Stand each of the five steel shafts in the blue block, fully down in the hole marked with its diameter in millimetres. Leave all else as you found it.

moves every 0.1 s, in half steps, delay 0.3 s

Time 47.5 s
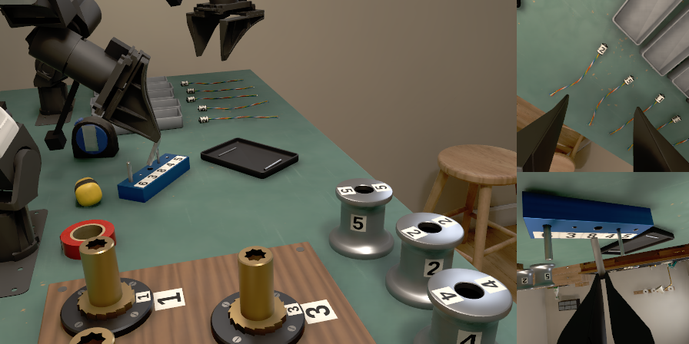C523 R458564434580559513491491599007 L475551513500600499433501574075

hold
R502494504501500497500
R502488508504500500500
R502492508503500501500
R501498506
R504500507501504497500
R505502506503508496500
R507500505
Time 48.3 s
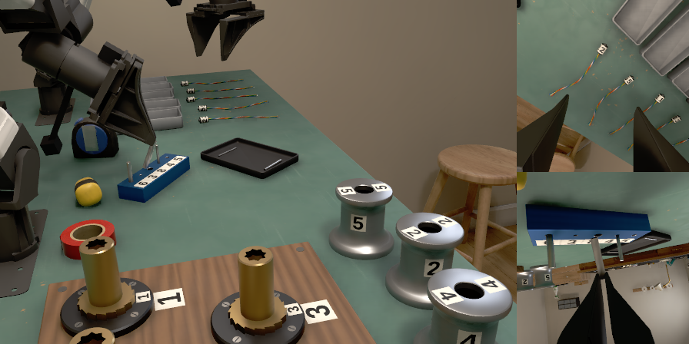C523 R457564435580558514490490599007 L475551513500600499433501574075

hold
hold
R500482513505500497500
R498470519507498496500
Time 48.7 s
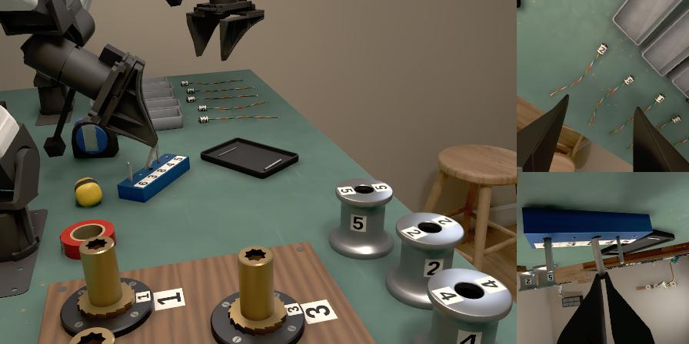C523 R457565435581557511493490599007 L475551513500600499433501574075

R498472519
R499484516505500497500
R501494511504504498500
R504498507
R505496506501504497500
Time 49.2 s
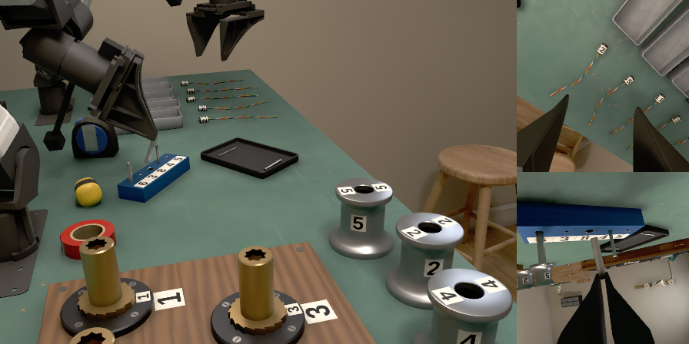C523 R457563437581557513492488599007 L475551513500600499433501574075

hold
R503492505503502496500
R503492505
R503494501
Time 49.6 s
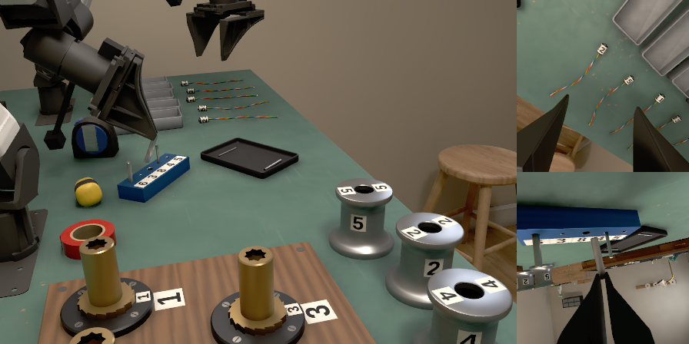C523 R457563437581557512494488599007 L475551513500600499433501574075

R505498487496502497500
R505502473494502496500
R506506472494504496500
R506508481496506495500
R506506490
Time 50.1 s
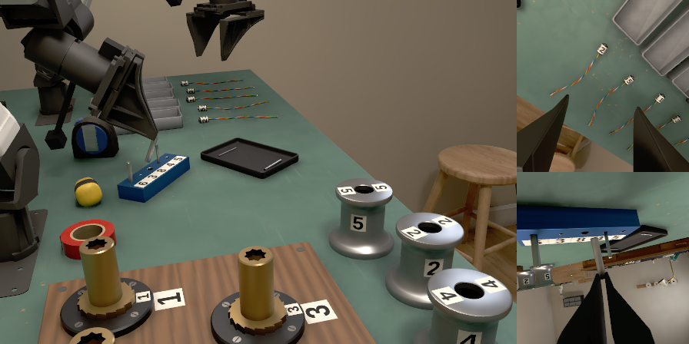C523 R457563437581557512494488599007 L475551513500600499433501574075

R506504490496504497500
hold
hold
R505510493496506497500
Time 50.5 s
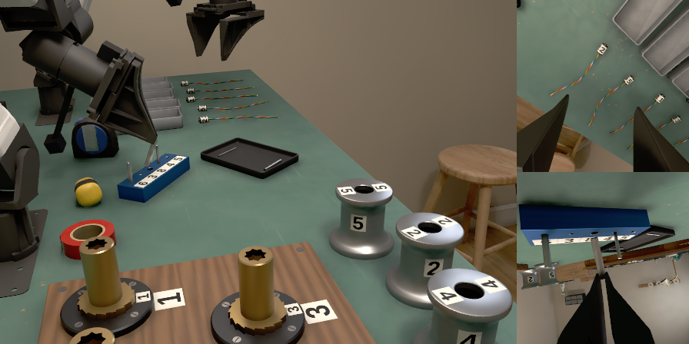C523 R457564435582557509496489599007 L475551513500600499433501574075

R505516493496510497500
R509516491498512496500
R508512489498510496500
R506510490
hold
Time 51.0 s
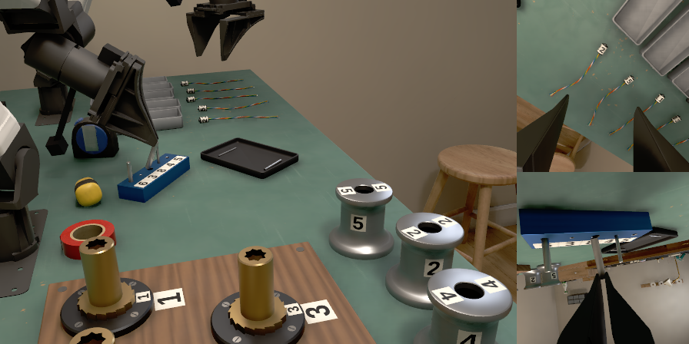C523 R457565435582557508498490599007 L475551513500600499433501574075

hold
R500512491496502500509
R496516491495500504509
R491518491494500501509
R487518491492498497509
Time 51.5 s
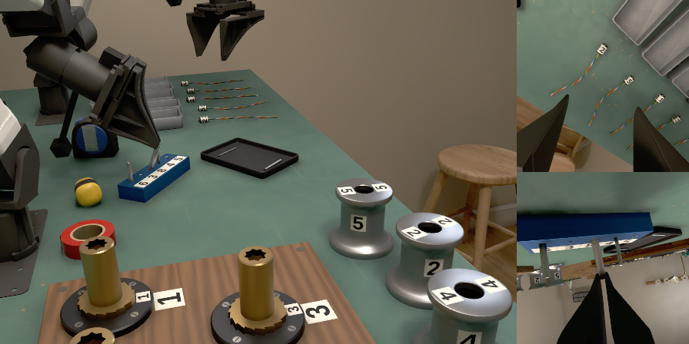C523 R458566435583556505502489599007 L475551513500600499433501574075

R487518486491498495509
R485516487493498495509
R483514493495498498509
R479510499495498504509
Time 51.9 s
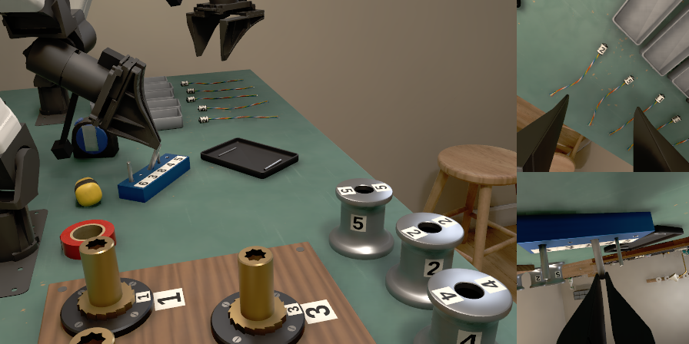C523 R458567435584554505502489599007 L475551513500600499433501574075

R476510501496498506509
R474510502496498506509
R477508503498500505509
R481506503500500504509
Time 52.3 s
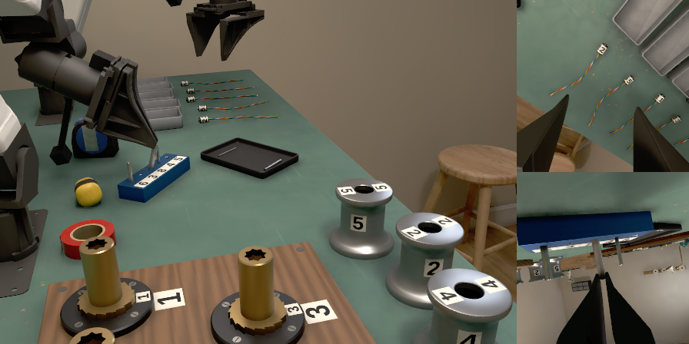C523 R456566435587549505501489599008 L475551513500600499433501574075

R485504505500500504509
R489502505500500504509
R492500506500500504509
R494500505502500504500
